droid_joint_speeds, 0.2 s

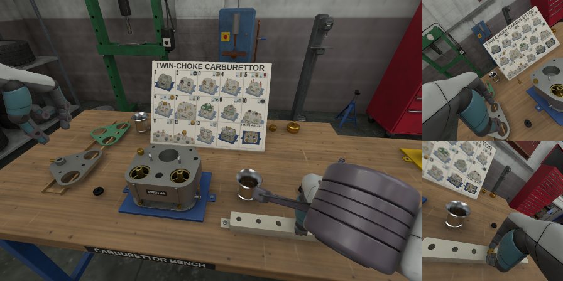R joints 122 70 -88 132 49 -86 85, 657 -300 887, 6 -2 -100, 93 -36 6, 3, tips 21 40 153, 24 73 155, 8 54 92. L joints 128 65 -72 120 71 -85 52, 702 280 1044, 0 1 -100, -100 2 0, 23, tips 21 -28 154, 23 -88 155, 8 -54 93. Torso joints 304. Camera 385 -147 1284, 80 14 -59, 16 -99 -1

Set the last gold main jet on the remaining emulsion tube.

[0.00, 0.00, 0.00, 0.00, 0.00, 0.00, 0.00, 1.00, 0.005, 0.021, -0.005, 0.006, -0.021, -0.006, 0.000, 0.000, -0.006, 0.00, 0.00, 0.00, 0.00, 0.00, 0.00, 0.00, 0.81, 0.000, 0.000, 0.000, 0.000, 0.000, 0.000, 0.000, 0.000, 0.000, 0.000]
